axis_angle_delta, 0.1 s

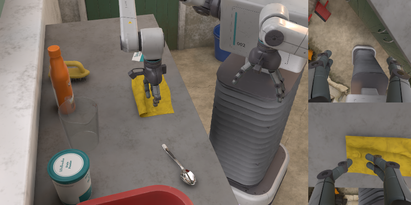R 542 -222 51, -1 -1 -100, -63 -77 1, 32, tips 0 -26 146, 12 22 147, -12 24 147. L 437 105 163, 0 0 -100, 0 -100 0, 126, tips 0 75 145, 12 -74 147, -12 -74 147. Camera 1332 312 843, -63 -42 -65, -55 83 -1

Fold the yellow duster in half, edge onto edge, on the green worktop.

right position: 0.3 0.0 -0.9; rotation: 0.00 0.01 -1.00 4.5; gripper: 4.9; thumb: 0.0 -0.7 -0.1; index: 0.0 1.1 -0.1; middle: 0.0 0.9 -0.1
left position: 0.0 0.0 0.0
